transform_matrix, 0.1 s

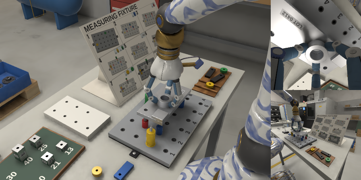R 350 -114 107, 0 0 -100, -16 99 0, 37, tips 0 -25 145, 24 13 146, -23 14 145. Base. Camera 85 442 593, 45 -67 -60, -83 -55 -1
matrix: -0.986 -0.164 0.002 0.350 -0.164 0.986 -0.003 -0.114 -0.002 -0.004 -1.000 0.107; gripper: 0.037; thumb: 0.000 -0.025 0.145; index: 0.024 0.013 0.146; middle: -0.023 0.014 0.145
base: 0.000 0.000 0.000

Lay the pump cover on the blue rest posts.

matrix: -0.986 -0.165 0.003 0.350 -0.165 0.986 -0.005 -0.114 -0.002 -0.006 -1.000 0.103; gripper: 0.022; thumb: 0.000 0.002 0.131; index: -0.011 -0.006 0.123; middle: 0.010 -0.003 0.124
